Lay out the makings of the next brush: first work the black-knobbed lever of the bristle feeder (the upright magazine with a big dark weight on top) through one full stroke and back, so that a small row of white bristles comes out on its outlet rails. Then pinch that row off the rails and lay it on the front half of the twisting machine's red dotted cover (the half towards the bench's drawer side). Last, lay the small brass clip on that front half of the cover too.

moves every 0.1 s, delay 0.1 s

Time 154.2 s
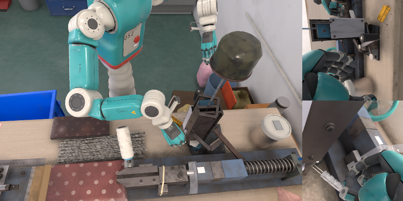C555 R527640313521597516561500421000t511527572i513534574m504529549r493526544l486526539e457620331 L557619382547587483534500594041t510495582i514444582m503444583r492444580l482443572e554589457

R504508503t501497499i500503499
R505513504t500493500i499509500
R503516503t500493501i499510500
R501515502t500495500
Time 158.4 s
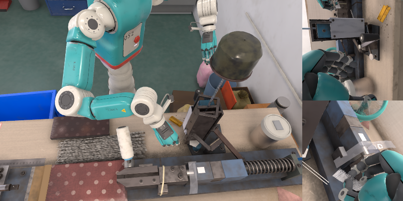C555 R518631309523597511558496419000t511525571i512535573m504529543r494528538l486527535e448614328 L557619382547587483534500594041t510495582i514444582m503444583r492444580l482443572e554589457

R461468490491509496500
R459469490490510496500
R458472490491510497500
R464479493492508498500
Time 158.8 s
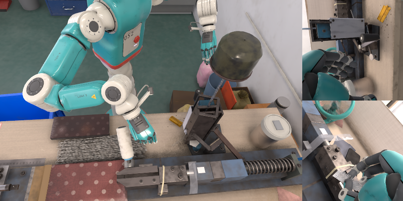C555 R501618304528596495546482413000t511525571i512535573m504529543r494528538l486527535e431601329 L557619382547587483534500594041t510495582i514444582m503444583r492444580l482443572e554589457

R473486495493506498500e474430514
R477489497495505498500e483434518
R474490496495505498500
R465495495493507498500
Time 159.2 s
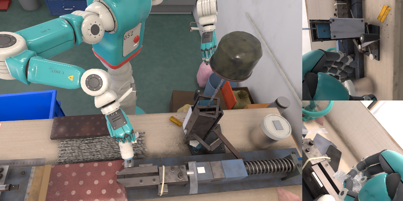C555 R493613301530594486539474412000t511525571i512535573m504529543r494528538l486527535e423580334 L557619382547587483534500594041t510495582i514444582m503444583r492444580l482443572e554589457

R455502493491509497500
R455517495491510497500
R463533498491510497500
R475544501491509497500
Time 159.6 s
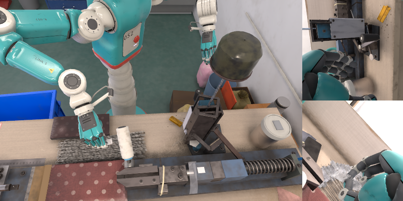C555 R474619297532589468524460412000t511525571i512535573m504529543r494528538l486527535e414574346 L556619382547587483534500594041t510495582i514444582m503444583r492444580l482443572e554589457

R485549502490509497500
R492551502490509497500
R495551502491509497500
R495543496494505499500
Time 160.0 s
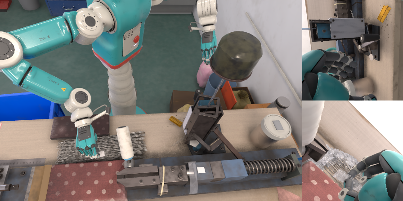C555 R470640297531582452510447416000t511525571i512535573m504529543r494528538l486527535e417588338 L557619382547587483534500594041t510495582i514444582m503444583r492444580l482443572e554589457

R494533490
R494523489
R495516493t501503499i501497498
R497509497t500501499i500499499
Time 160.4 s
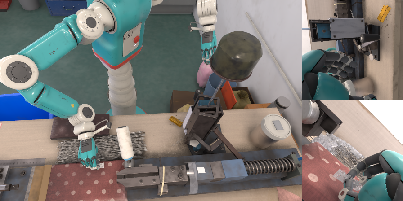C555 R468651293531581450509445417000t511525571i512535573m504529543r494528538l486527535e421593334 L557619382547587483534500594041t510495582i514444582m503444583r492444580l482443572e554589457

R499503499t500499500i500501500
R500500500t500497500i499503500
Rt499494501i499504500
R500500501t500491502i499508500m500500503r500499502l500499501
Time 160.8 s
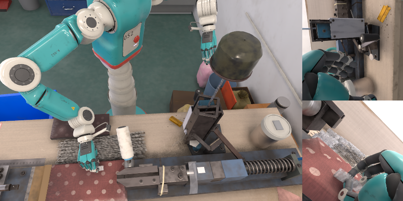C555 R467652292531581450509445417000t511524571i512538573m504529543r494528538l486527535e422595334 L557619382547587483534500594041t510495582i514444582m503444583r492444580l482443572e554589457

Rt499490502m500500504l500499502
Rt500488503i500504500m500500504
Rt500487502i500501500m500500503r500498502
Rt500486502m500500502r500498502l500500501
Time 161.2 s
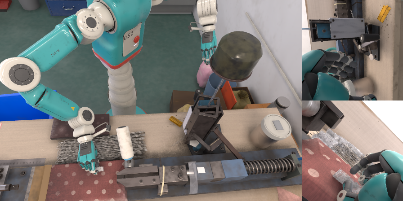C555 R467652292531581450509445417004t511523571i511544573m504529547r494527540l486526536e422594334 L557619382547587483534500594041t510495582i514444582m503444583r492444580l482443572e554589457

R500501503t500485502r500499502
R500495508t500484502m500500501l500500501
R501489514t500484501r500501502l500500502
R506487524501498500500t500495501
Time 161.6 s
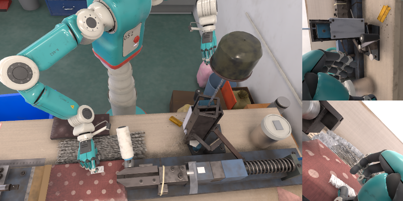C555 R468650294531581450509446416018t511509573i511544573m504529549r494526542l486526538e421593335 L557619382547587483534500594041t510495582i514444582m503444583r492444580l482443572e554589457

R512490533503495502500t499502500i499507500
R520497536505491504500t499493503i499520504
R525503534507487506500t499486506i499522507
R529506531509485506500t500484506
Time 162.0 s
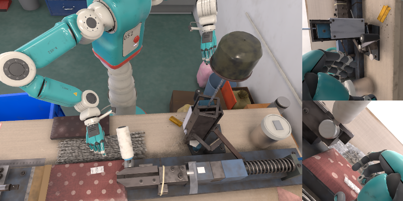C555 R475649309531586460522453415033t510503576i510561578m504529549r494526543l486526539e421592335 L557619382547587483534500594041t510495582i514444582m503444583r492444580l482443572e554589457

R532506530510485506500i500508502
R534505528509485507500
R535504527509484507500t499499500
R536503526509484506500i500501500
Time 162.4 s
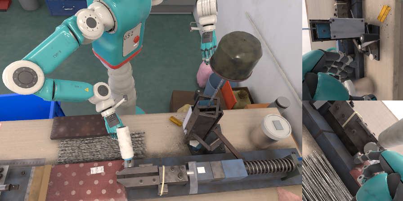C555 R487651320529593477542466416046t511493579i510569580m504529549r494526543l486526539e424596333 L557619382547587483534500594041t510495582i514444582m503444583r492444580l482443572e554589457

R537502525510485506500
R538502523509485507500
R538501522509485507500
R539500521509485507500
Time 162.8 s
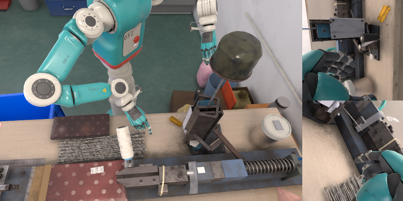C555 R503653331522597496563482425047t510493579i510570580m504529549r494526543l486526539e434603328 L557619382547587483534500594041t510495582i514444582m503444583r492444580l482443572e554589457

R539499520509485506500e540506491
R539499519508487505500
R537499517506490505500
R532499514504494503500
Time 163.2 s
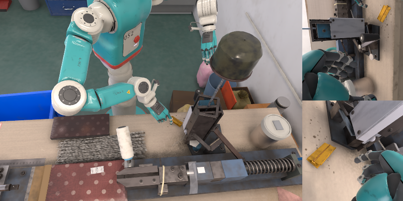C555 R519653340513599511578497438047t510493579i510570580m504529549r494526543l486526539e450607325 L557619382547587483534500594041t510495582i514444582m503444583r492444580l482443572e554589457

R524498511
R513498506
hold
hold
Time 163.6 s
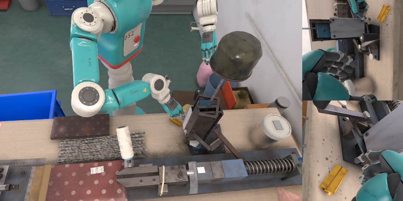C555 R528652344510598514580500441047t510493579i510570580m504529549r494526543l486526539e462609326 L557619382547587483534500594041t510495582i514444582m503444583r492444580l482443572e554589457

hold
R499500501
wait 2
Rt500499501i500500501
Rt500500502i500500502
hold
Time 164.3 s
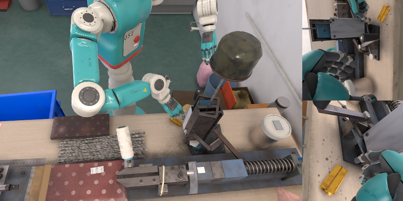C555 R528652344510598514580500441048t510492580i510570580m504529549r494526543l486526539e462609326 L557619382547587483534500594041t510495582i514444582m503444583r492444580l482443572e554589457

hold
hold
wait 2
R502507497t500503501i500497501
R506514493t500508502i500494502
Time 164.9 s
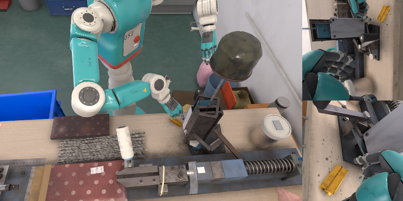C555 R528652344510598514580500440047t510493581i510570582m504529549r494526543l486526539e462610326 L557619382547587483534500594041t510495582i514444582m503444583r492444580l482443572e554589457

R506518493t500502501i500497501
R504519495t500506501i500496501
R502516498t500498500i500501500
R500512500t500504501i500496501
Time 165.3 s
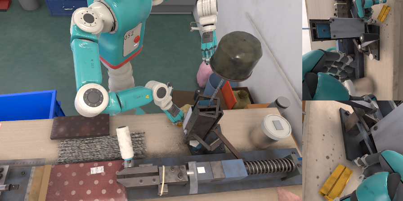C555 R531659342510598514580500441040t510497583i510565583m504529549r494526543l486526539e464612328 L557619382546587483534500594041t510495582i514444582m503444583r492444580l482443572e554589457

R499506500t500500499i500500499
R499502500t500501499i500498499
R499501500i500500499
Rt500503500
